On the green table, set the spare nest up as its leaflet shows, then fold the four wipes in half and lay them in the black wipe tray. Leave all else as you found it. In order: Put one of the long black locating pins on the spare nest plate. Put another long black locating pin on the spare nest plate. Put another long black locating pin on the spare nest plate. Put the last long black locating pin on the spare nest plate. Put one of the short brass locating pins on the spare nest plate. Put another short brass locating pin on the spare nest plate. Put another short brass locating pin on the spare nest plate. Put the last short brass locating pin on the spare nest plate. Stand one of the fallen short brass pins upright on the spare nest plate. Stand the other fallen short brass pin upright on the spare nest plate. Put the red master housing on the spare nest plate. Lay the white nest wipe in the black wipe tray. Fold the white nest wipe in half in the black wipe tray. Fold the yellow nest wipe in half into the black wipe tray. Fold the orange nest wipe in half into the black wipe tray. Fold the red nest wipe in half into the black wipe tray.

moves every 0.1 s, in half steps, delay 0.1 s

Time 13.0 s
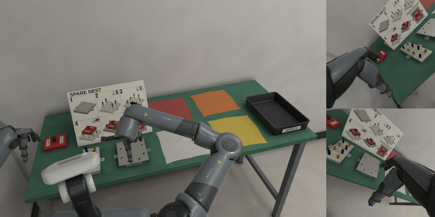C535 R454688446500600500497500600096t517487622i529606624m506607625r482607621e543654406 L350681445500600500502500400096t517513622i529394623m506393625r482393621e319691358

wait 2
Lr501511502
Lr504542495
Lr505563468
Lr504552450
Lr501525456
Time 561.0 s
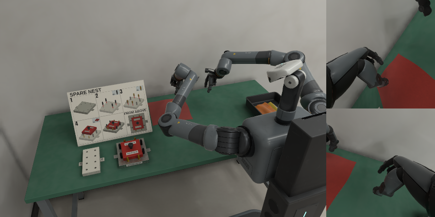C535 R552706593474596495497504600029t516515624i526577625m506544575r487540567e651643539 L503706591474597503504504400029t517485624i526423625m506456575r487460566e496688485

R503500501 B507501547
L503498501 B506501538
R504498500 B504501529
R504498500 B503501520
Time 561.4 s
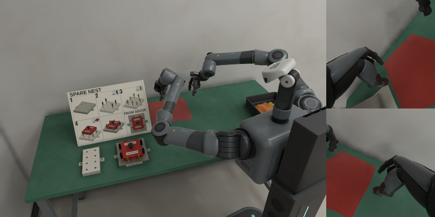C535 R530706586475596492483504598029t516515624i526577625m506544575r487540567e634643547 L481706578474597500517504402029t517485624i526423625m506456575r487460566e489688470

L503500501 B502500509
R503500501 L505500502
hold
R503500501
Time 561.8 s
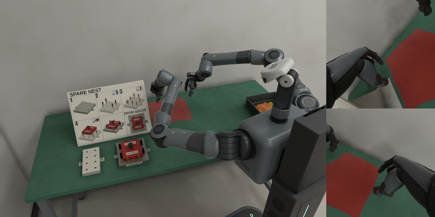C535 R526706585475596491480504598029t516515624i526577625m506544575r487540567e630643548 L478706576474597499520504402029t517485624i526423625m506456575r487460566e487688467

hold
hold
hold
hold
R500500500t500497500i500503500 L500500500t500503500i500497500
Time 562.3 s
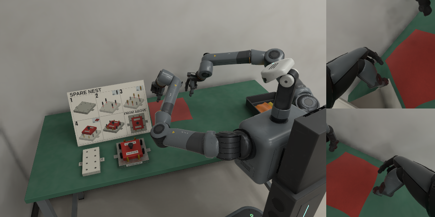C535 R527706585475596491481504598030t516515624i526577625m506544575r487540567e630643548 L478706576474596499520504402029t517485624i526423625m506456575r487460566e487688467

R500502500 L500502500
R498506501 L498504501
R498508501 L498508501
R498510501 L496510502
R496510500 L496512502
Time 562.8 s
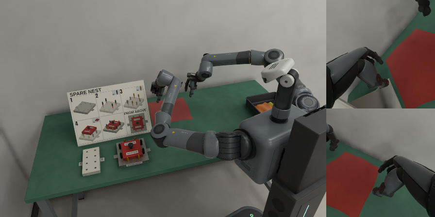C535 R526708585475596491481504598034t516512624i527580625m506544575r487540567e630643549 L478708576474596499520504402033t517487624i527420625m506456575r487460566e488689467

R496514500 L495514504
R494516502 L495516504
R494518502 L494518502
R494522502 L493520503
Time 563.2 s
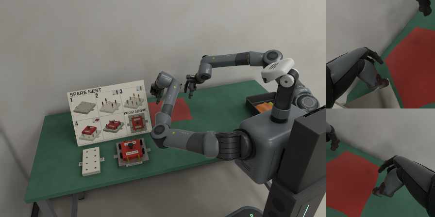C535 R525710586475596491480504598034t516512624i527580625m506544575r487540567e628645549 L477710576474597499520504402033t517488624i527420625m506456575r487460566e488690467

R494522502 L493522505
R494522502 L493522505
R493522503 L493522505
R492522501 L493522505
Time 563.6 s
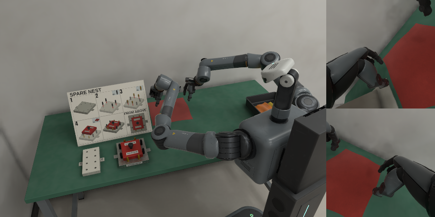C535 R524715586475596491480504598034t516512624i527580625m506544575r487540567e626647549 L475715577474596499520504402033t517488624i527420625m506456575r487460566e488692467

R494522500502500499500 L493522503503502501500
R494522502 L491522504
R493522503 L491522504
R492522501 L493522505
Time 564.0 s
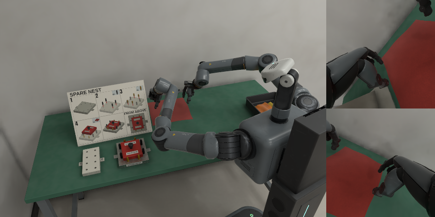C535 R522720587476597492481504598034t516512624i527580625m506544575r487540567e624650549 L474720579473596500519505402033t517488624i527420625m506456575r487460566e489694466

R494524500 L493522505
R494522502 L493522505
R494522502 L495522504
R496524502 L496522502
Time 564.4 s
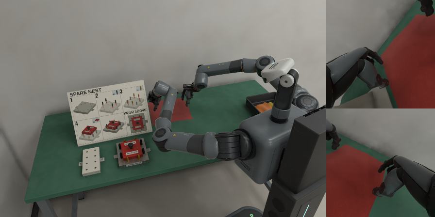C535 R521725587475597492481504598034t516512624i527580625m506544575r487540567e621652549 L472725580473596500519505402033t517488624i527420625m506456575r487460566e490696467

R498524501 L498522501
R500522500 L498522501
R500518500 L500522500
R500518500 L500520500
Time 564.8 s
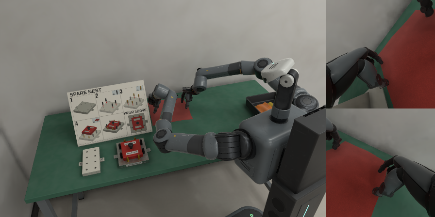C535 R520731587475597492481504598034t516512624i527580625m506544575r487540567e620656550 L471731580473596500519506402033t517488624i527420625m506456575r487460566e490698467

R500516500 L500514500
R500514500 L500512500
R500510500 L502510499
R502506499 L502510499
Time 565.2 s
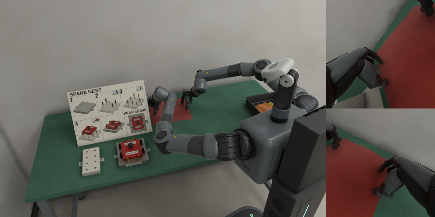C535 R520735588475597492481504598034t516512624i527580625m506544575r487540567e619657550 L471734580473596500519506402033t517488624i527420625m506456575r487460566e491699467

R501504497 L500506500
R499504498 L499506498
hold
hold
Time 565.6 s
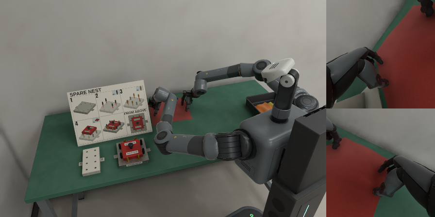C535 R520735587475597492481504598034t516512624i527580625m506544575r487540567e619657550 L472734580473596500519506402033t516487624i527420625m506456575r487460566e491700467

Rt501504500i500497500 Lt501497500i500503500
Rt500509500i499492500 Lt501491500i499508500
Rt501513500i499488500 Lt501487500i499512500
Ri499489500 L498504501i499510500
Rt500505500i499494500 Lt501494500i500505500
